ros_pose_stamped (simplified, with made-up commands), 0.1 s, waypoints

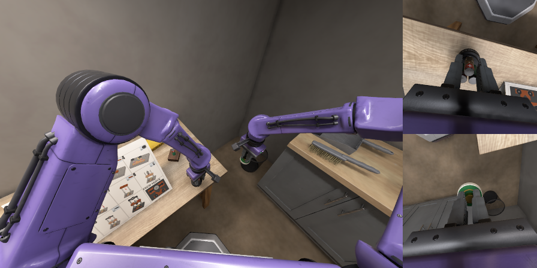R 477 -182 141, 0 0 -100, 79 62 0, 15. L 391 34 62, 0 0 -100, -70 71 0, 29. Base. Camera 129 5 685, 66 4 -75, 6 -100 0
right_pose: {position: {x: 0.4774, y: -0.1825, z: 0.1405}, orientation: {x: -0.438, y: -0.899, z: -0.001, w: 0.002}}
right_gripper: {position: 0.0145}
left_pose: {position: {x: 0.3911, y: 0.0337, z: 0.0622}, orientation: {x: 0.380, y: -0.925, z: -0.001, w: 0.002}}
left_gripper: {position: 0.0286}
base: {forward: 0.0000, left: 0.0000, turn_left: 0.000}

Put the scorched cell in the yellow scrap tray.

right_pose: {position: {x: 0.4772, y: -0.1823, z: 0.1406}, orientation: {x: -0.441, y: -0.898, z: 0.000, w: 0.002}}
right_gripper: {position: 0.0004}
left_pose: {position: {x: 0.3909, y: 0.0339, z: 0.0625}, orientation: {x: 0.380, y: -0.925, z: 0.000, w: 0.002}}
left_gripper: {position: 0.0009}
base: {forward: 0.0011, left: 0.0000, turn_left: 0.000}
